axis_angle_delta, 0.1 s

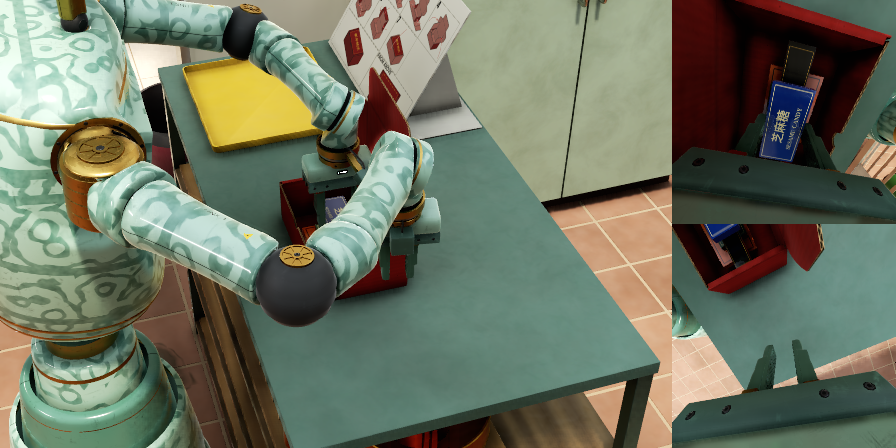R 466 -264 166, 4 12 -99, 98 -21 1, 24. L 452 -11 79, -1 0 -100, -100 2 1, 49. Base. Camera 41 -1409 1228, 22 75 -63, 96 -29 -2

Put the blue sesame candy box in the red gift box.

right position: 0.0 0.0 0.0
left position: 0.0 0.2 -1.9; rotation: -0.75 -0.59 -0.28 0.4; gripper: 3.9
